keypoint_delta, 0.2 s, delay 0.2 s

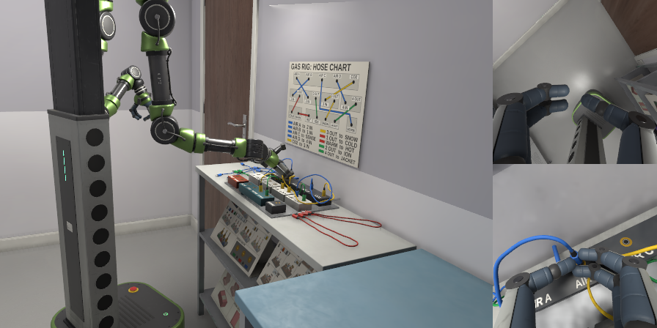R 201 427 1567, 76 61 21, 11 19 -98, 0, tips 0 -7 129, 12 13 133, -12 3 129. L -530 275 1967, -15 94 29, 95 23 -23, 16, tips 0 17 130, 12 -16 131, -12 -16 131. Base. Camera 1334, 1 24 97, 100 -3 0

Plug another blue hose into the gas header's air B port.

R502499502489515493489513493t500504498i500491496m500499500 L500500500496499502504501499t500500500i500499500m500500500 B500500500
